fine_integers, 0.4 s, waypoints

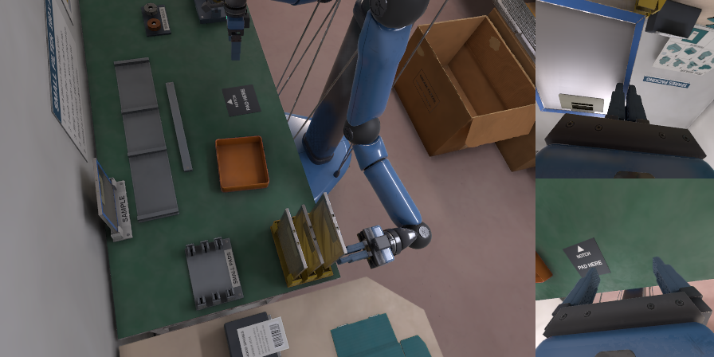R 274 -171 104, 5 19 -98, -23 -95 -19, 94. L 254 600 175, 100 -5 5, 5 100 0, 9. Base. Camera 600 696 1082, -24 -35 -90, -93 35 12
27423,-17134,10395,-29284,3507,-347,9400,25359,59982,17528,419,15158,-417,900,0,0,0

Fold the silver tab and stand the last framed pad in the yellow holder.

27420,-17116,10356,-29291,3506,-340,9400,25301,60041,17174,406,15151,-427,2,0,0,0
